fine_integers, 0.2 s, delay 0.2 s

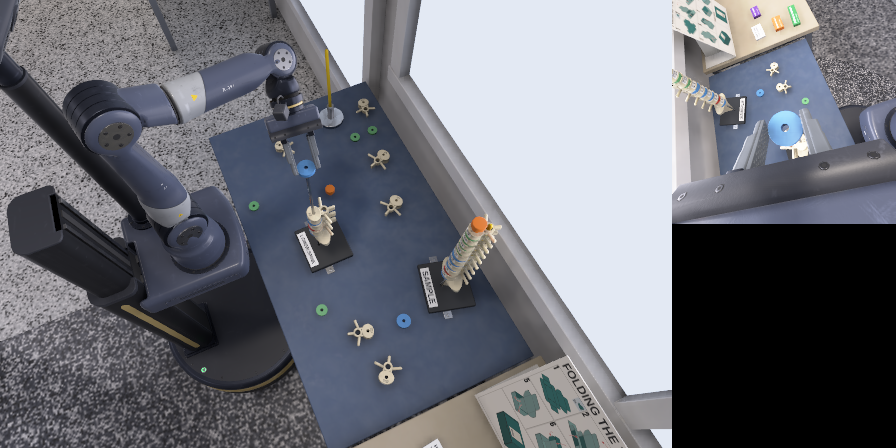R 376 -62 465, -4 -67 -74, -100 7 0, 40. Base. Camera 253 -581 1287, 14 40 -91, 92 -39 -3
37563,-6209,46539,17275,-18445,6626,3972,0,0,0

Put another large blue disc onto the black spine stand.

37515,-6277,44776,17287,-18398,6528,70,3,1,-1
